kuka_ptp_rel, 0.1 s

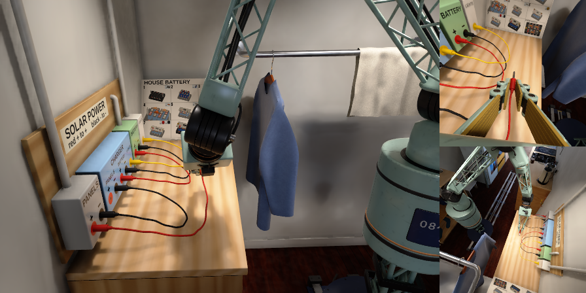R joints 56 44 114 115 -54 -26, 192 -687 105, -67 -32 -67, -43 90 0, 14. Torso joints 195. Base. Camera 935 -405 541, -87 -26 -41, -28 96 -2

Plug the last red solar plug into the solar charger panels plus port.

PTP_REL {A1 -0.61, A2 -0.57, A3 1.66, A4 -5.86, A5 1.65, A6 0.84}
GRIP(0.0)
